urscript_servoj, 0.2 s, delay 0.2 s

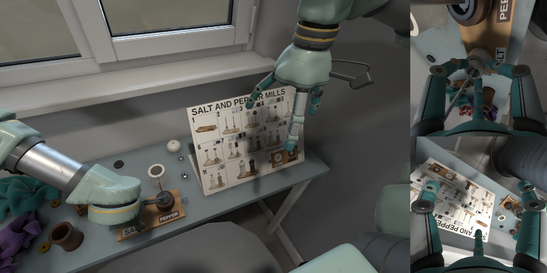R joints 120 63 -84 124 -113 139 103, 336 -303 333, 0 0 -100, 0 100 0, 142, tips 0 -82 147, 71 41 147, -71 41 147. L joints 107 10 -129 135 -144 85 -51, 390 87 66, 37 12 -92, -84 -37 -39, 40, tips 0 28 147, 25 -16 147, -22 -14 146. Torso joints 326. Base. Head -21 44. Camera 102 -31 584, 67 -26 -70, -36 -93 0
servoj([2.0882, 1.1010, -1.4618, 2.1602, -1.9684, 2.4287, 1.8019]) # right
rq_move(0) # right
set_thumb([0.000, -0.082, 0.147]) # right
set_index([0.071, 0.041, 0.147]) # right
set_middle([-0.071, 0.041, 0.147]) # right
servoj([1.8706, 0.1694, -2.2579, 2.3476, -2.5059, 1.4855, -0.8823]) # left
rq_move(183) # left
set_thumb([0.000, 0.028, 0.147]) # left
set_index([0.025, -0.016, 0.147]) # left
set_middle([-0.022, -0.014, 0.146]) # left
set_torso([0.326])
set_base([0.000, 0.000, 0.0000])
set_head([-0.3668, 0.7700])

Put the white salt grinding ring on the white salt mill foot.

servoj([1.8490, 0.1606, -2.2718, 2.3433, -2.5338, 1.4903, -0.8657]) # left
rq_move(210) # left
set_index([0.019, -0.015, 0.146]) # left
set_middle([-0.017, -0.013, 0.145]) # left
